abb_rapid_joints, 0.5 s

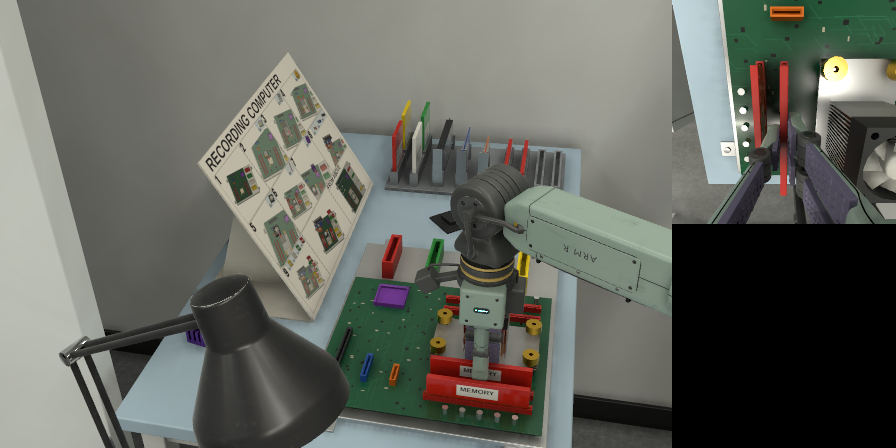R joints -93 95 87 123 84 89 -30, 571 207 69, 0 0 -100, 0 -100 0, 6. Torso joints 621. Base. Camera 509 1024 809, 24 -81 -54, -97 -25 -5
MoveAbsJ [-93.1,95.4,87.2,123.4,84.1,89.2,-30.3], vmax, fine, tool0;
g_MoveTo 5.8;
Set_torso [620.7];
Set_base [0.0,0.0,0.0];

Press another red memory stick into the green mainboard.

MoveAbsJ [-92.8,94.5,88.9,123.4,85.7,88.3,-30.9], vmax, fine, tool0;
g_MoveTo 0.0;
Set_base [0.1,-0.1,0.0];
